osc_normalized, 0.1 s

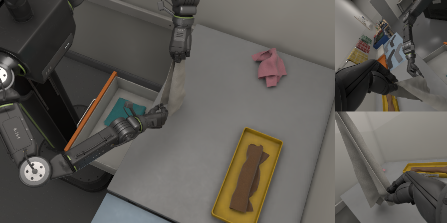R 517 23 1026, -19 82 -53, 97 23 0, 0, tips 13 33 106, 20 42 105, 6 42 106, -9 36 47, -18 35 43. L 548 96 1254, 8 2 -100, -18 98 0, 0, tips 12 -31 105, 21 -40 105, 5 -40 105, -9 -36 47, -18 -35 43. Base. Camera 806 -534 2172, -20 42 -88, 91 41 -1

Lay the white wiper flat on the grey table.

[-0.003, -0.021, 0.016, -0.055, -0.008, 0.000, 1.00, 0.000, 0.000, 0.000, 0.000, 0.000, 0.000, 0.000, 0.000, 0.000, 0.000, 0.000, 0.000, 0.000, 0.000, 0.000, -0.008, 0.012, -0.013, 0.014, 0.002, 0.056, 0.99, 0.000, 0.000, 0.000, 0.000, 0.000, 0.000, 0.000, 0.000, 0.000, 0.000, 0.000, 0.000, 0.000, 0.000, 0.000, 0.000, 0.000, 0.000]
